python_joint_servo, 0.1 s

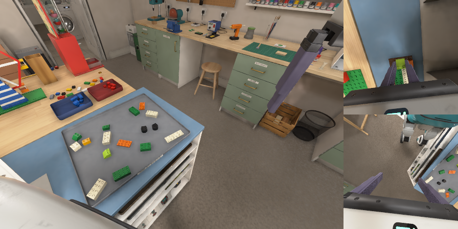R joints 109 36 -73 98 -69 115 -111, 410 -163 1188, 0 0 -100, 0 100 0, 128. L joints 73 118 -121 56 -53 59 -100, -22 782 845, 0 0 -100, -43 -90 0, 30. Torso joints 396. Base. Head 20 45. Camera 146 27 1368, 66 24 -71, 34 -94 0
right.servo_j([1.904, 0.623, -1.268, 1.703, -1.204, 2.009, -1.937])
right.gripper.move(0.128)
left.servo_j([1.270, 2.053, -2.112, 0.979, -0.929, 1.024, -1.742])
left.gripper.move(0.030)
torso.move(0.396)
base.move(0.000, 0.000, 0.000)
head.move(0.348, 0.787)

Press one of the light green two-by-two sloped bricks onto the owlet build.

right.servo_j([1.905, 0.623, -1.268, 1.702, -1.204, 2.010, -1.937])
left.servo_j([1.267, 2.055, -2.109, 0.982, -0.930, 1.023, -1.740])
left.gripper.move(0.042)
head.move(0.345, 0.786)
